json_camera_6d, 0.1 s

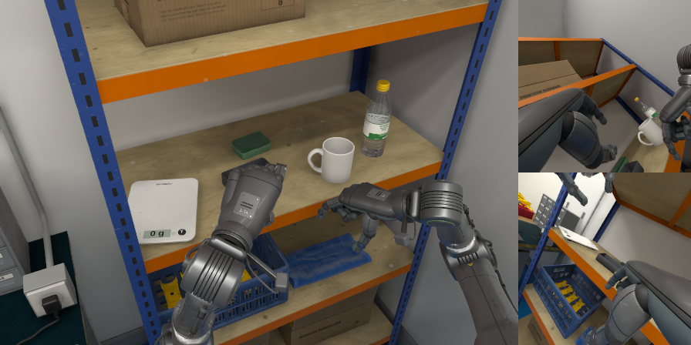R 182 129 1007, -31 62 72, -72 -65 25, 59, tips 18 3 149, 18 108 150, 8 52 88, -12 48 78, -26 47 71. L 30 31 843, 22 -9 97, -29 94 15, 25, tips 18 -26 148, 18 -86 149, 7 -52 89, -12 -48 79, -25 -46 71. Camera 1682, -2 -79 -62
{"right": {"position": [0.182, 0.129, 1.007], "rotation": [-0.624, 0.442, -0.644, -0.718, -0.650, 0.250], "gripper": 0.059, "thumb": [0.018, 0.003, 0.149], "index": [0.018, 0.108, 0.150], "middle": [0.008, 0.052, 0.088], "ring": [-0.012, 0.048, 0.078], "little": [-0.026, 0.047, 0.071]}, "left": {"position": [0.030, 0.031, 0.843], "rotation": [0.931, 0.316, -0.181, -0.291, 0.945, 0.151], "gripper": 0.025, "thumb": [0.018, -0.026, 0.148], "index": [0.018, -0.086, 0.149], "middle": [0.007, -0.052, 0.089], "ring": [-0.012, -0.048, 0.079], "little": [-0.025, -0.046, 0.071]}}

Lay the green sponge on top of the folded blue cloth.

{"right": {"position": [0.182, 0.126, 1.004], "rotation": [-0.624, 0.442, -0.644, -0.718, -0.650, 0.250], "gripper": 0.059, "thumb": [0.018, 0.003, 0.149], "index": [0.018, 0.108, 0.150], "middle": [0.008, 0.052, 0.088], "ring": [-0.012, 0.048, 0.078], "little": [-0.026, 0.047, 0.071]}, "left": {"position": [0.030, 0.029, 0.841], "rotation": [0.931, 0.316, -0.181, -0.291, 0.945, 0.152], "gripper": 0.025, "thumb": [0.018, -0.026, 0.148], "index": [0.018, -0.086, 0.150], "middle": [0.007, -0.052, 0.089], "ring": [-0.012, -0.048, 0.079], "little": [-0.025, -0.046, 0.071]}}
